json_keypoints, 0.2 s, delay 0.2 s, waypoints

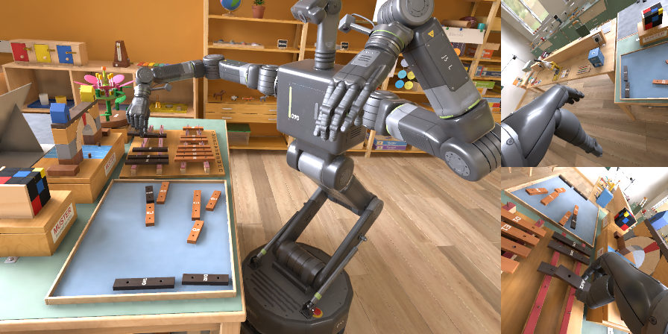R 429 -539 109, 0 1 -100, 68 74 1, 10, tips 16 29 124, 15 64 126, 7 44 67, -10 42 60, -22 40 54. L 415 341 403, 0 0 -100, -100 0 0, 96, tips 15 12 123, 21 -106 124, 4 -106 125, -13 -107 122, -28 -104 102. Base. Camera 924 659 586, -60 -66 -44, -76 65 7
{"right": {"points": [428.8, -539.8, 229.1, 418.7, -550.2, 109.0, 439.2, -527.9, 109.2], "thumb": [15.6, 29.0, 124.5], "index": [15.0, 64.2, 125.6], "middle": [6.9, 44.4, 67.1], "ring": [-10.2, 41.7, 59.6], "little": [-21.8, 40.3, 54.3]}, "left": {"points": [415.6, 340.7, 522.9, 357.4, 340.6, 403.0, 473.4, 340.8, 402.8], "thumb": [15.1, 12.0, 123.1], "index": [21.1, -105.7, 124.2], "middle": [4.0, -106.2, 125.3], "ring": [-12.5, -106.9, 121.5], "little": [-28.1, -104.4, 102.2]}, "base": [0.0, 0.0, 0.000]}

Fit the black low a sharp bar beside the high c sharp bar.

{"right": {"points": [383.8, -571.2, 204.7, 377.6, -578.8, 84.7, 387.9, -561.7, 84.8], "thumb": [15.4, 33.8, 123.3], "index": [15.4, 58.9, 124.5], "ring": [-10.3, 41.9, 59.3], "little": [-20.6, 40.1, 55.1]}, "left": {"points": [416.1, 341.1, 522.5, 357.9, 341.1, 402.7, 473.9, 341.3, 402.4]}, "base": [0.2, 1.0, 0.000]}
